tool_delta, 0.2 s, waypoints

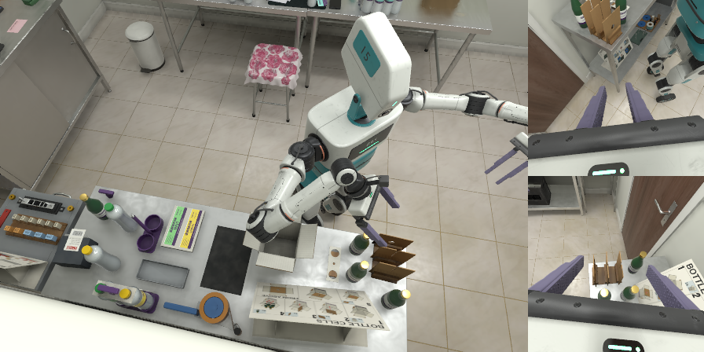R 362 940 342, 63 71 -32, -45 0 -89, 128. L 830 1055 566, -56 76 -32, -50 0 87, 39. Base. Camera 1315, -2 88 48, 100 2 0

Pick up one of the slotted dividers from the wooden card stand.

R500500501 L500500500500500500500 B500500427
